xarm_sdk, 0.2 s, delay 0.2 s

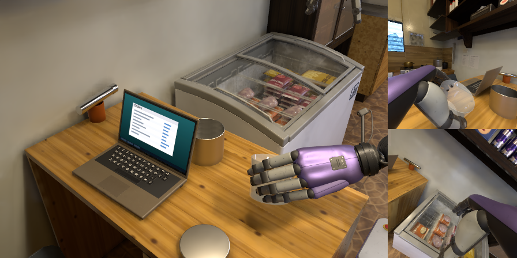R 767 -1 1331, 0 0 -100, 100 0 0, 168, tips 26 -19 216, 37 182 218, 7 183 219, -22 184 213, -49 181 180. L 589 715 1051, 72 3 -69, -28 -90 -33, 121, tips 28 -10 218, 37 -157 219, 7 -156 219, -22 -150 213, -48 -153 191. Camera 244 1473 1765, 54 -62 -57, -76 -65 0
right.set_servo_cartesian([766.8, -0.6, 1331.1, -179.9, 0.1, 90.0])
right.set_gripper_position(850)
right.move_thumb(26.2, -18.6, 216.2)
right.move_index(36.8, 182.5, 218.3)
right.move_middle(7.0, 183.2, 219.3)
right.move_ring(-21.9, 183.9, 212.8)
right.move_little(-49.1, 180.8, 180.0)
left.set_servo_cartesian([588.9, 714.9, 1050.6, -154.2, -39.8, -34.8])
left.set_gripper_position(611)
left.move_thumb(27.6, -9.6, 217.9)
left.move_index(36.8, -157.2, 219.1)
left.move_middle(7.3, -155.7, 219.3)
left.move_ring(-21.8, -150.0, 213.0)
left.move_little(-48.2, -153.0, 191.2)

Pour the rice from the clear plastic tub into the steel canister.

right.set_servo_cartesian([766.8, -0.5, 1331.2, -180.1, 0.0, 89.9])
right.move_thumb(26.1, -18.5, 216.2)
right.move_index(36.9, 182.3, 218.3)
right.move_middle(6.9, 183.1, 219.3)
right.move_ring(-22.0, 183.8, 212.8)
right.move_little(-49.1, 180.7, 180.0)
left.set_servo_cartesian([539.5, 711.9, 1035.3, -160.0, -48.0, -42.4])
left.set_gripper_position(538)
left.move_thumb(28.1, -46.6, 215.8)
left.move_index(36.5, -134.4, 219.1)
left.move_middle(7.4, -142.9, 218.3)
left.move_ring(-21.4, -145.3, 213.0)
